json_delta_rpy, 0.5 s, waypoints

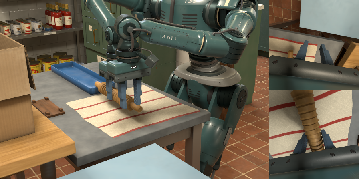R 449 6 53, 5 -1 -100, 98 -20 5, 41. L 583 220 126, 0 1 -100, 98 -20 -1, 35. Base. Camera 1234 925 517, -65 -68 -35, -72 69 -2

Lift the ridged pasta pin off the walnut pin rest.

{"right": {"position": {"x": -11.4, "y": 12.3, "z": -7.1}, "rotation": {"roll": 0.0, "pitch": 0.1, "yaw": 0.0}, "grip": 0.28}, "left": {"position": {"x": -0.1, "y": 0.0, "z": 0.0}}}
